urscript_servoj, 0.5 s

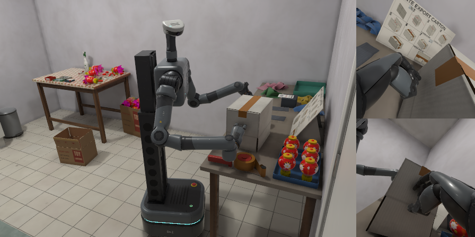R joints -12 39 5 102 139 -70 -82, 436 -200 126, 20 87 -45, 29 39 88, 24, tips 17 19 124, 26 77 125, 6 41 109, -15 79 121. L joints 10 13 -3 108 52 -67 46, 590 103 138, -3 -90 -43, -97 -8 23, 0, tips 24 -44 80, 23 -47 124, 6 -44 75, -13 -41 67. Torso joints 634. Base. Camera 325 -1570 820, -15 90 -40, 99 14 -5
servoj([-0.2077, 0.6785, 0.0903, 1.7887, 2.4289, -1.2171, -1.4281]) # right
rq_move(192) # right
set_thumb([0.017, 0.019, 0.124]) # right
set_index([0.026, 0.077, 0.125]) # right
set_middle([0.006, 0.041, 0.109]) # right
set_ring([-0.015, 0.079, 0.121]) # right
servoj([0.1672, 0.2249, -0.0574, 1.8846, 0.9130, -1.1648, 0.8086]) # left
rq_move(255) # left
set_thumb([0.024, -0.044, 0.080]) # left
set_index([0.023, -0.047, 0.124]) # left
set_middle([0.006, -0.044, 0.075]) # left
set_ring([-0.013, -0.041, 0.067]) # left
set_torso([0.634])
set_base([0.000, 0.000, 0.0000])

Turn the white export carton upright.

servoj([-0.1839, 0.6656, 0.0565, 1.8192, 2.4025, -1.1589, -1.4038]) # right
rq_move(190) # right
set_index([0.027, 0.079, 0.125]) # right
set_middle([0.006, 0.041, 0.110]) # right
set_ring([-0.015, 0.081, 0.122]) # right
servoj([0.1513, 0.2396, -0.1279, 1.9298, 0.8733, -1.1288, 0.8806]) # left
set_index([0.024, -0.049, 0.125]) # left
set_middle([0.006, -0.043, 0.075]) # left
set_ring([-0.013, -0.040, 0.067]) # left
